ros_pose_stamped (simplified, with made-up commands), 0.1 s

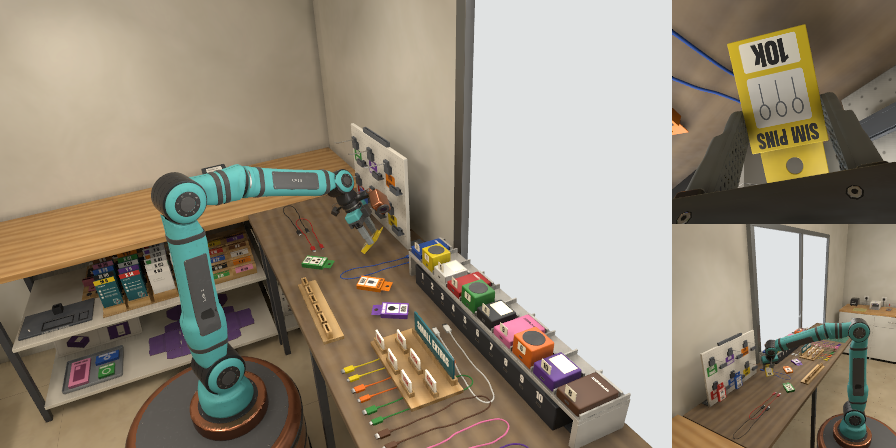R 674 93 886, 35 -30 -89, 64 77 -1, 55. Camera 97 -1264 1759, 28 83 -48, 92 -37 -11
pose: {position: {x: 0.6740, y: 0.0931, z: 0.8858}, orientation: {x: 0.330, y: 0.914, z: -0.084, w: 0.221}}
gripper: {position: 0.0547}

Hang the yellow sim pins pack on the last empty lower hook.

pose: {position: {x: 0.6699, y: 0.1203, z: 0.8937}, orientation: {x: 0.206, y: 0.904, z: -0.087, w: 0.364}}
gripper: {position: 0.0509}
